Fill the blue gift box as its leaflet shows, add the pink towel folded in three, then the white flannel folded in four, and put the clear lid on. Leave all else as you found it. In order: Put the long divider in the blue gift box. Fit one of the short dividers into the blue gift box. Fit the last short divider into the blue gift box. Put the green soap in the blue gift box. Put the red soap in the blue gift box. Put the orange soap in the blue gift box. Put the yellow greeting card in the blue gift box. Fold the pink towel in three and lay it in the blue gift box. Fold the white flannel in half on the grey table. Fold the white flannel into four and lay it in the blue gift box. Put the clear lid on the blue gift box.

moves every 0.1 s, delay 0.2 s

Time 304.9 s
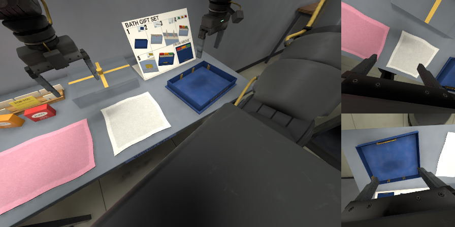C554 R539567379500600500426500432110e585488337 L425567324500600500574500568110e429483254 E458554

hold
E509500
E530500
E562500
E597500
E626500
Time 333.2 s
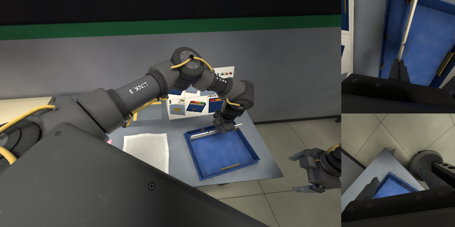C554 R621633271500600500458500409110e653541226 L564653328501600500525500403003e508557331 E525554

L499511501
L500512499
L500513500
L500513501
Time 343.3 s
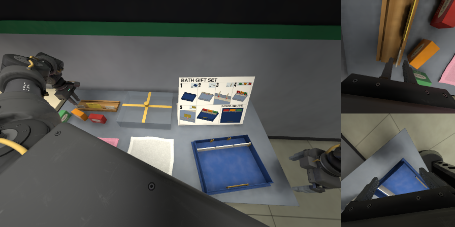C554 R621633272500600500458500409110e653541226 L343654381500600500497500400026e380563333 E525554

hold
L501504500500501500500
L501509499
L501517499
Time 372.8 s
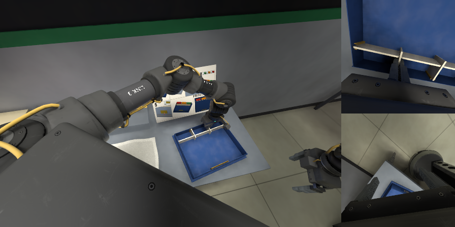C554 R621633272500600500458500409110e653540226 L556664340501600502407501464003e502565335 E525554

hold
hold
hold
hold
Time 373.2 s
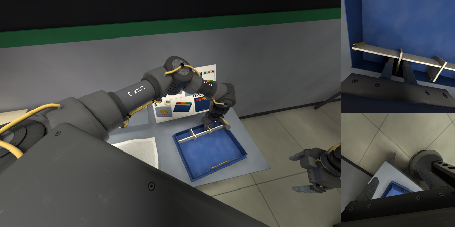C554 R621633271500600500458500409110e653540226 L556665340501600501407501464026e502566335 E525554

hold
hold
hold
hold
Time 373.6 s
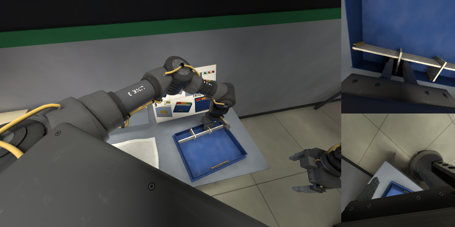C554 R621633271500600500458500409110e653540226 L556665340501600501407501464026e502566335 E525554

L499492500
L499483500
L497470500
L493462498500502501500
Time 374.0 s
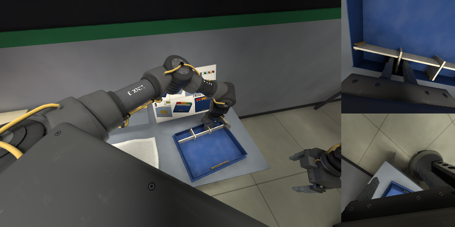C554 R621633271500600500458500409110e653540226 L556663340501600502407501464026e502565335 E525554

L481466495500511501500
L469476491499521500500e472474521
L456489488499529500500e465479524
L452496487499530500500
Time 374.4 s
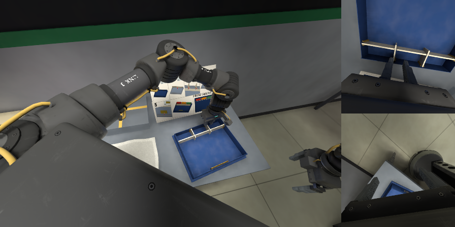C554 R621633272500600500458500409110e653540226 L551650338500600502404501473026e497556340 E525554

L459501488498525501500
L474500492499517501500
L488500496
L496500498
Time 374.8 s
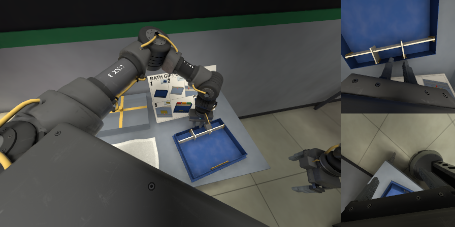C554 R621633271500600500458500409110e654541226 L535649334501600500400501509026e484550348 E525554

L500500500499500500500
L500500500
hold
B500500504
